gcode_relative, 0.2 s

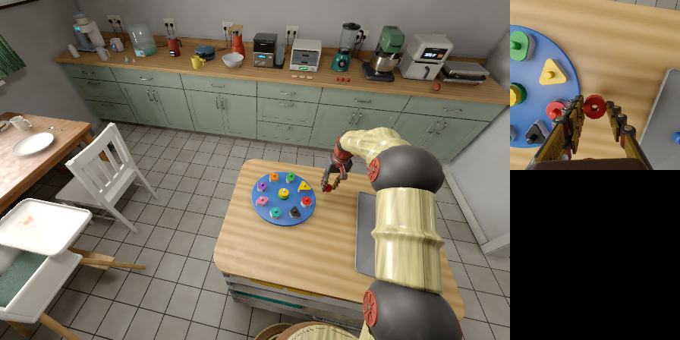R 731 88 125, 1 0 -100, 30 -95 0, 38. Base. Camera 55 219 915, 62 22 -75, 33 -94 0

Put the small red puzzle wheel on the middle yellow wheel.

G91 G1 X-12.2 Y45.1 Z0.6 A0.1 B0.0 C3.7 S30.2
